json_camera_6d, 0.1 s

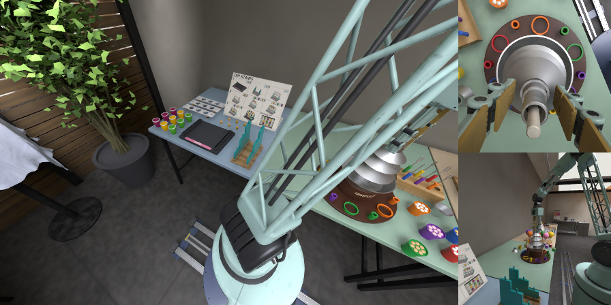R 609 -34 553, 0 69 73, -91 31 -29, 62. Base. Camera 1443, 0 -68 -73
{"arm": {"position": [0.609, -0.034, 0.553], "rotation": [0.419, 0.659, -0.625, -0.908, 0.307, -0.285], "gripper": 0.062}, "base": [0.000, 0.000, 0.000]}

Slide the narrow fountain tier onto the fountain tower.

{"arm": {"position": [0.604, -0.055, 0.546], "rotation": [0.419, 0.659, -0.625, -0.908, 0.307, -0.285], "gripper": 0.062}, "base": [0.000, 0.000, 0.000]}
